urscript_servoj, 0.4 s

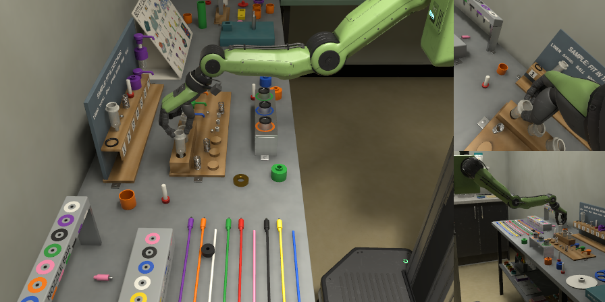R joints 44 -7 50 -58 -8, 710 -73 134, 0 0 -100, 98 19 0, 21, tips 15 28 124, 23 65 125, 7 63 125, -10 41 57. Torso joints 815. Base. Camera 510 925 857, 6 -78 -62, -100 -5 -3
servoj([0.7721, -0.1143, 0.8728, -1.0065, -0.1363])
rq_move(198)
set_thumb([0.015, 0.028, 0.124])
set_index([0.023, 0.065, 0.125])
set_middle([0.007, 0.063, 0.125])
set_ring([-0.010, 0.041, 0.057])
set_torso([0.815])
set_base([0.000, 0.000, 0.0000])

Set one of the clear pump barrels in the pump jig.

servoj([0.5954, -0.0994, 1.3581, -1.3125, -0.1346])
rq_move(239)
set_thumb([0.016, 0.042, 0.120])
set_index([0.022, 0.058, 0.124])
set_middle([0.006, 0.057, 0.123])
set_ring([-0.010, 0.042, 0.056])
set_base([0.000, 0.000, 0.0002])
